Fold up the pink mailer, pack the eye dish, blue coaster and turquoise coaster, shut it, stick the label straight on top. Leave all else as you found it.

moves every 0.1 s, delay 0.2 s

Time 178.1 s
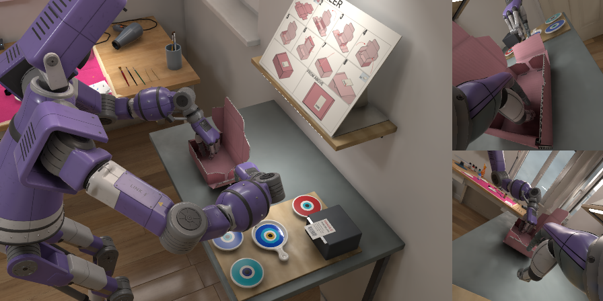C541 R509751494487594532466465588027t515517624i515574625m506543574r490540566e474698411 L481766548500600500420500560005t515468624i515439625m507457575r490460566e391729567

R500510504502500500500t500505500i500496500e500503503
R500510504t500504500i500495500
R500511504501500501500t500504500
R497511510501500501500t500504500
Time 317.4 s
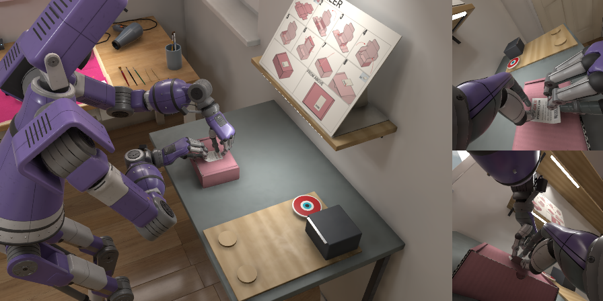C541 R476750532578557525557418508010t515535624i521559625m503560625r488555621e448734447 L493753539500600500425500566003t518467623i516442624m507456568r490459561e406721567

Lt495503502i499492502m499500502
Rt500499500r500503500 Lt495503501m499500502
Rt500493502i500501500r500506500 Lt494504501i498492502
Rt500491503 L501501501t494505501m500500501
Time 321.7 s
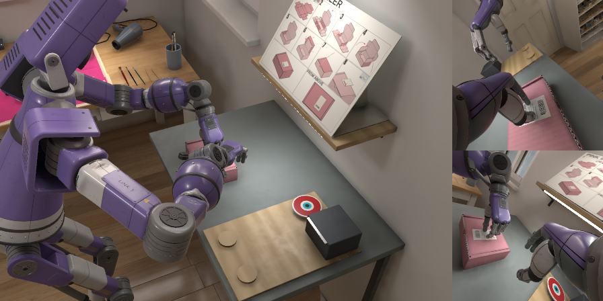C541 R501731497514596524547472584050t515514624i521579625m504579625r488579622e469678393 L484753535501600500456500590008t515470624i515438625m506456574r490460566e405720569

L493494498t500497500i500502500
L482493494t500494499i501506499m500500497r500500498
L480499494t500500501i500499500m500500501r500501500
L489505497t500502500m500500501
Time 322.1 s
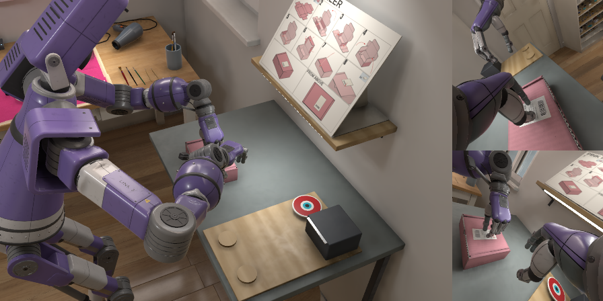C541 R501732498513596524548473584050t515514624i521579625m504579625r488579622e469678393 L482751534500600500456500590006t515469624i515439625m506456574r490459566e403721570

L498509499
L501510499
L500507500
Lt499502500i499497501
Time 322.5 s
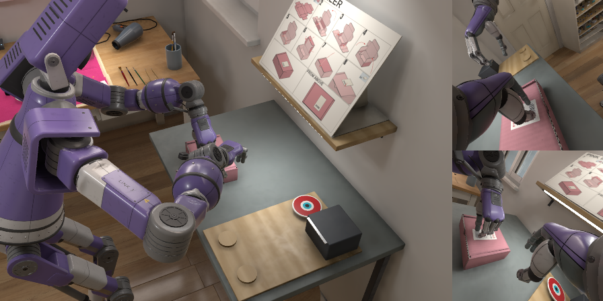C541 R501731498514596524547473584050t515514624i521579625m504579625r488579622e469678393 L478753533500600500456500590007t515469624i516438625m506456575r490460566e401722570

L500502500i499496501
L500495500t499503501
L498482504499499500500i499495501
L496468510499496499500t500501500i499498500
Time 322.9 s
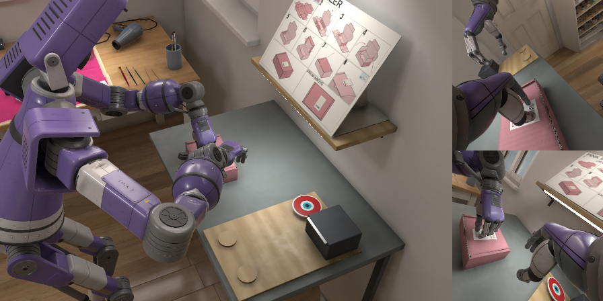C541 R501732497514596524548473584050t515514624i521579625m504579625r488579622e469678393 L478753533500600500456500590008t515470624i515438625m506456575r490460566e401722570

L493468520498491497500t500502500i500497500
L490477529496487496500i500498500
L488488534495484496500
L488490535495483496500t501500500i500501500
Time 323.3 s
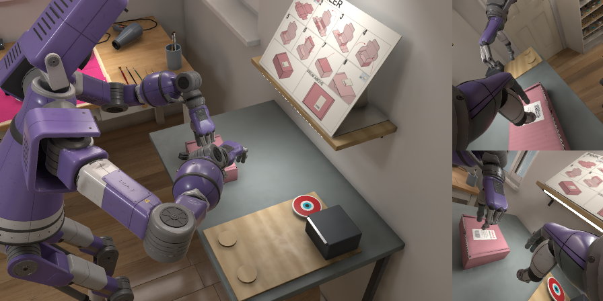C541 R501731497514596524547472584050t515514624i521579625m504579625r488579622e469678393 L476742538503600498449503586013t515473625i515433626m506456575r490460566e396721575

L488490535495484496500t501504500i500497500
L488490535495484496500
L487490534496484496500
L487490534496484496500t500499500i500501500
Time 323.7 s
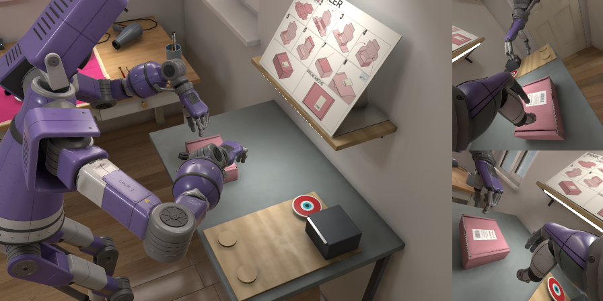C541 R501732497514596524547472584050t515514624i521579625m504579625r488579622e469678393 L471738552510599492431513571016t515475625i515432626m506456575r490460566e383721581

L487490534496484496500t500503500i500496500
L488491534495484496500t500504500
L491493527496487497500
L495497513
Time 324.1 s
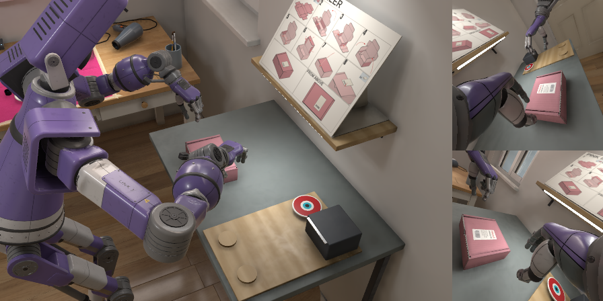C541 R501732497514596524547472584050t515514624i521579625m504579625r488579622e469678393 L466733566518598490417521552020t515478625i515429626m506456575r490460566e371721584

Li500499500
hold
hold
hold
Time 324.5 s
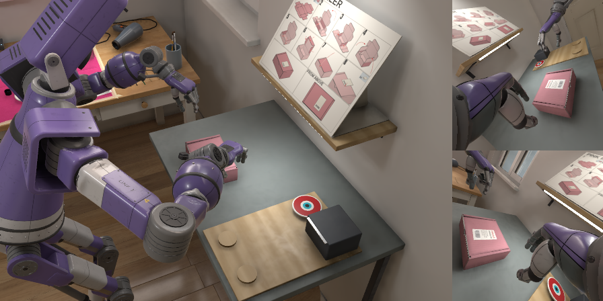C541 R501732497514596524548473584050t515514624i521579625m504579625r488579622e469678393 L465732571521597488414524544025t515481625i515426626m506456575r490460566e368720584

hold
R499500500
hold
hold
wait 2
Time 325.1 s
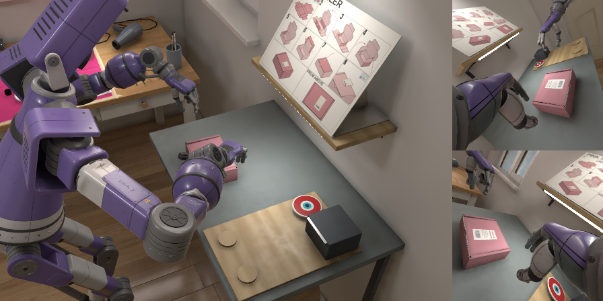C541 R501732498514596524547473584050t515514624i521579625m504579625r488579622e469678393 L465732571521597489414524545025t515481625i515426626m506456575r490460566e368720584

hold
hold
hold
hold
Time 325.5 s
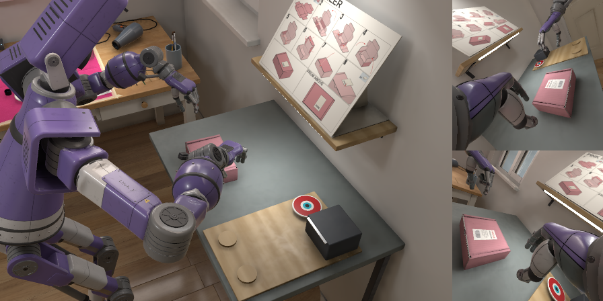C541 R501732497514596524547473584050t515514624i521579625m504579625r488579622e469678393 L465732571521597489414524545025t515481625i515426626m506456575r490460566e368720584

hold
hold
hold
hold
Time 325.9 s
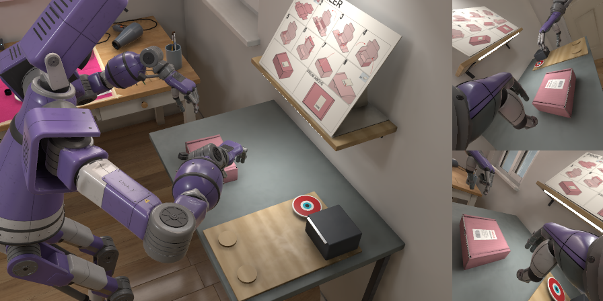C541 R501732497514596524548473584050t515514624i521579625m504579625r488579622e469678393 L465732571521597489414524545025t515481625i515426626m506456575r490460566e368720584

done
